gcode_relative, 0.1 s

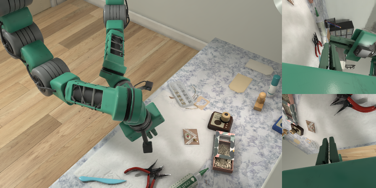R 522 -185 92, 3 45 -89, -43 -80 -42, 6. L 489 -177 101, 90 -39 -17, -3 -45 89, 5. Base. Camera 880 -706 876, -44 57 -70, 78 62 1

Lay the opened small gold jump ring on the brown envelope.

T1 G91 G1 X0.3 Y0.0 Z0.1 A-0.1 B0.0 C-0.2 S0.0
T2 G91 G1 X5.0 Y-2.7 Z-0.9 A0.0 B0.0 C0.0 S7.6
